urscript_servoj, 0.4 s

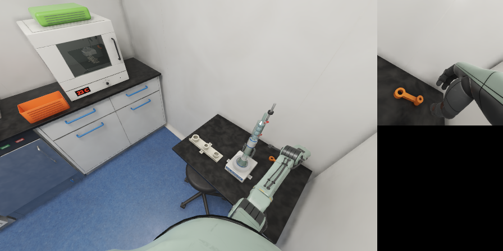R joints 24 31 70 -15 -52 12, 756 -333 119, 14 -20 -97, 81 -54 23, 51, tips 19 21 149, 31 91 150, 8 91 150, -13 49 80. Torso joints 642. Base. Camera 104 31 883, 64 27 -72, 39 -92 0
servoj([0.4172, 0.5378, 1.2263, -0.2579, -0.9150, 0.2122])
rq_move(142)
set_thumb([0.019, 0.021, 0.149])
set_index([0.031, 0.091, 0.150])
set_middle([0.008, 0.091, 0.150])
set_ring([-0.013, 0.049, 0.080])
set_torso([0.642])
set_base([0.000, 0.000, 0.0000])

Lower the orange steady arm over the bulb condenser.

servoj([0.3873, 0.6063, 0.9519, -0.3944, -0.7461, 0.4314])
rq_move(141)
set_ring([-0.013, 0.049, 0.079])
